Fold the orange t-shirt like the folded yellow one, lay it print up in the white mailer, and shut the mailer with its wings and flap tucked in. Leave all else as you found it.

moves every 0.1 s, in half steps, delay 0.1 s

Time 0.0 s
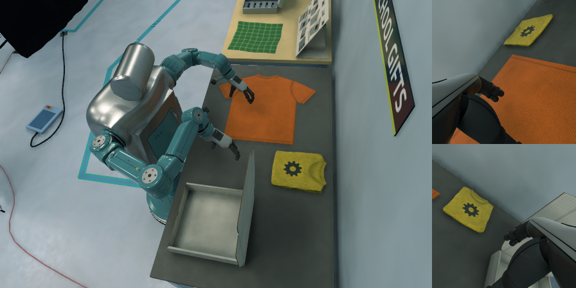C554 R474750420500600500588500453096t515488623i521606624m504606625e419706365 L493778519500600500412500547096t515512623i521394624m504394625e428753583

hold
B499503502
B496512507
B493524514
B489535521
B486545526
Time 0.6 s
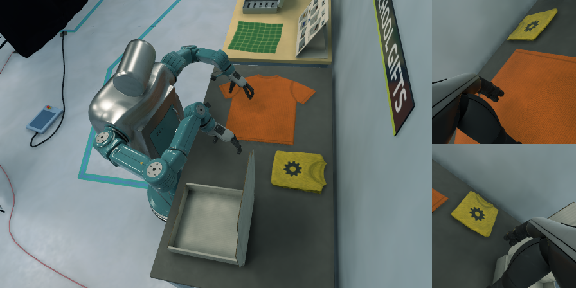C554 R476750430500600501590500456096t515488623i521606624m504606625e422706372 L493777529500600500410500544096t515512623i521394624m504394625e426753589

B483552530
B481556533
B480559535
B481559535
B482556534
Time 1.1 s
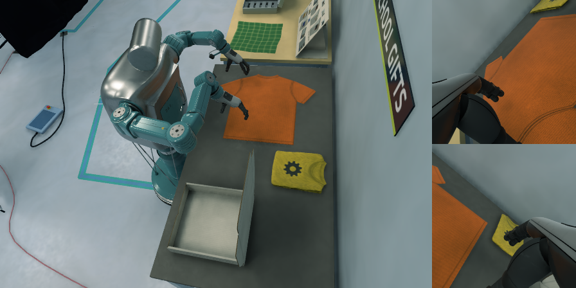C554 R485750476500600500595500467096t515488623i521606624m504606625e438706409 L490778576500600500405500532096t515512623i521394624m504394625e416753625

B483552531
B485545527
B488536522
B491526516
B495515509
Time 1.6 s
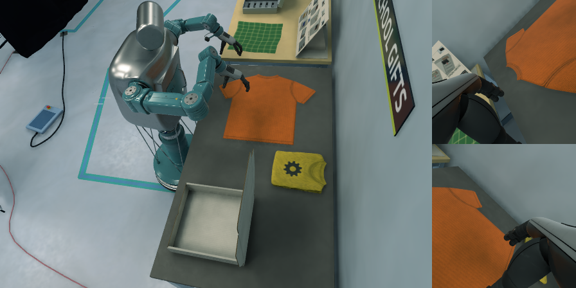C554 R488750514500600500597500478096t515488623i521606624m504606625e449706445 L482778615500600499403500522096t515512623i521394624m504394625e403753658

hold
hold
B500500500
R499500502
R494504510505500503500
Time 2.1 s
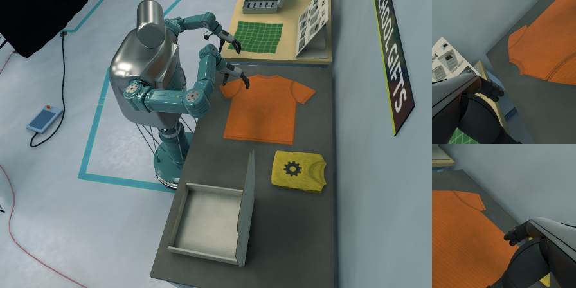C554 R488750517500600500598500478096t515488623i521606624m504606625e450706450 L481778618500600500402500521096t515512623i521394624m504394625e401753662

R491510515515502509500e499506494
R484514520524504513500e498508490
R477514531531506517500e497514486
R471514540541510523500e496520484
R464512546548514529500e493520481
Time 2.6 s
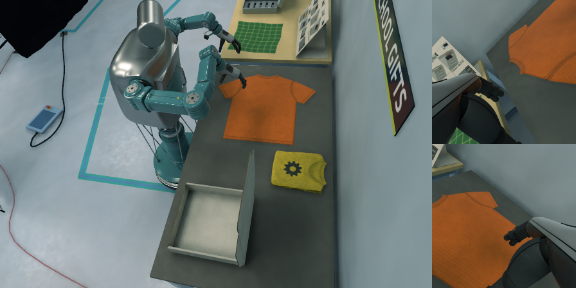C554 R483754526487596524595519476096t515488623i521606624m504606625e450709448 L481778618500600500402500521096t515512623i521394624m504394625e401753662

R457506552554516536500e492526477
R453494559562520542500e490528476
R451480562568528549500e487530472
R455462561572534558500e485532471
R460444555577538568500e482538467
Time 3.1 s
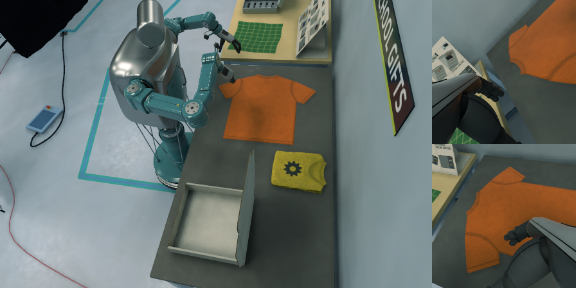C554 R470748543466556576572567482096t515488623i521606624m504606625e447716442 L481777618500600500402500521096t515512623i521394624m504394625e401753662

R473426548580542575500e479540466
R490410533581546585500e474540463
R510398514583548593500e473542466
R533394492583550601500e469542465
R556400468583550609500e467542465
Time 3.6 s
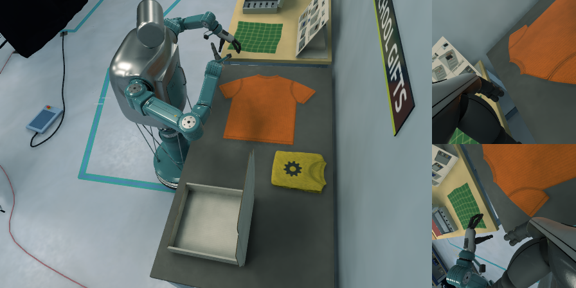C554 R470721551499468595502595532096t515488623i521606624m504606625e441726433 L481778618500600500402500521096t515512623i521394624m504394625e401753662

R563420456580546614500e468536471
R561448454576540615500e474530478
R562476452574536618500
R567504444573534618500
R568530434571534618500
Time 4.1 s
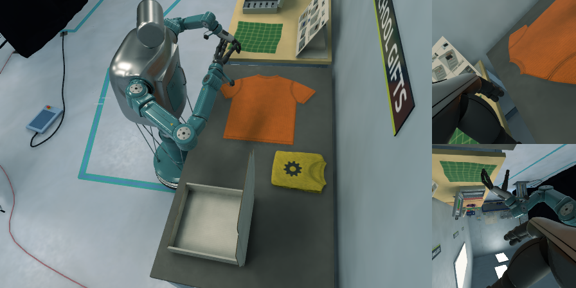C554 R491709536577459548455519587096t515488623i521606624m504606625e434733427 L481778618500600500402500521096t515512623i521394624m504394625e401753662

R563554429570536617500e478518485
R552578425569540613500e478516485
R539596424566544607500e480514486
R522610424562546602500e480514486
R504616425557550595500e480512486
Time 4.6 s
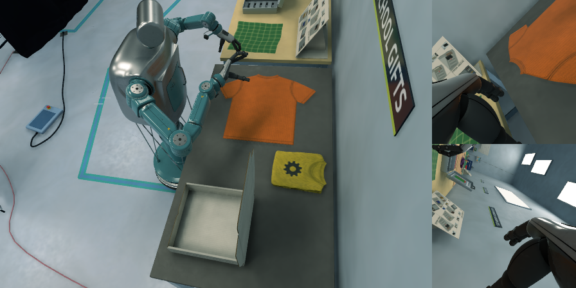C554 R503730517595530513506444583096t515488623i521606624m504606625e429736424 L481778618500600500402500521096t515512623i521394624m504394625e401753662

R486620427551552588500e481510488
R471616431545554582500e483508490
R459610434537556573500e485506491
R448600439528554565500e486504493
R441588445523552558500e488504495
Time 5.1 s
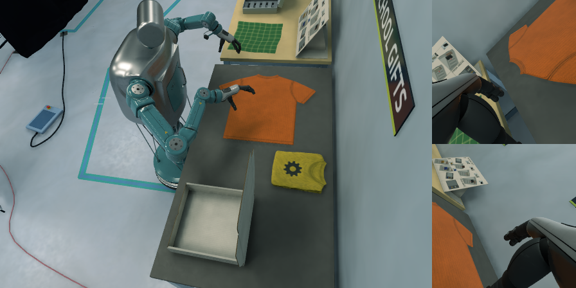C554 R493766496546589501585455529096t515488623i521606624m504606625e423739420 L481778618500600500402500521096t515512623i521394624m504394625e401753662

R438576449517548551500e488506495
R441564455511544545500e490504494
R445550460505538538500e493502496
R449538467503532530500e495502497
R456530474501526522500e495502497
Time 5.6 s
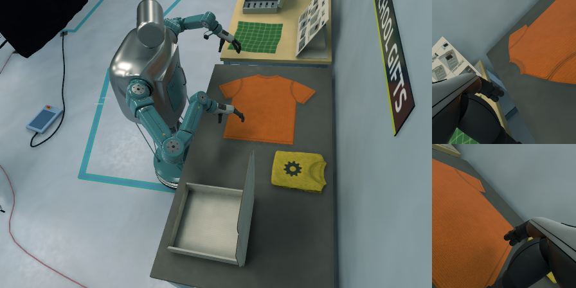C554 R476783484510600501599491489096t515488623i521606624m504606625e420740418 L481778618500600500402500521096t515512623i521394624m504394625e401753662

R468522479500520516500
R480512486499512513500
R490506494
R498502499499502502500
hold
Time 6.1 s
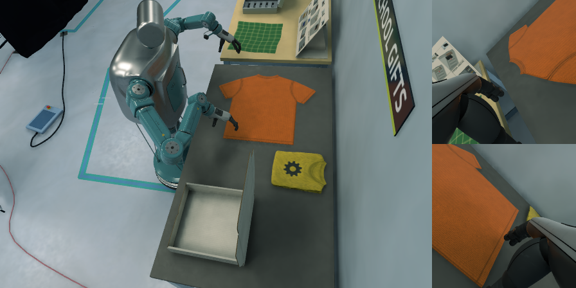C554 R470786481500600500598500479096t515488623i521606624m504606625e419741418 L481778618500600500402500521096t515512623i521394624m504394625e401753662

hold
R500502500t500501501i500499501m500498500 L503504489500506500500t500499500i500501500m500502500
R500506502t500507501i500493501m500493500 L507508478500514500500t500493501i500507501m500507500
R500510502t500511501i500488501m500488500 L508512467500522500500t500489501i500512501m500512500
R500510502t500515501i500486501m500488500 L508516459500528500500t500485501i500514501m500512500
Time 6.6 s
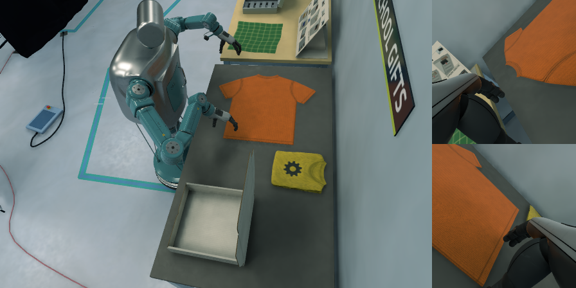C554 R470787481500600500598500478093t515493624i521600625m504602625e419741418 L482779615500600500404500528093t515507624i521400625m504399625e402752663

R500510500t500513500i500488500m500488500 L508516457500530500500t500487500i500512500m500512500
R500512500t500512500i500489500m500488500 L506516457500528500500t500488500i500511500m500512500
R500512500t500513500i500490500m500488500 L503516456500528500500t500487500i500511500m500512500
R500510500t500513500i500489500m500488500 L500518457500530500500t500487500i500511500m500512500
R502510500t500511500i500489500m500488500 L498518459498530499500t500489500i500511500m500512500
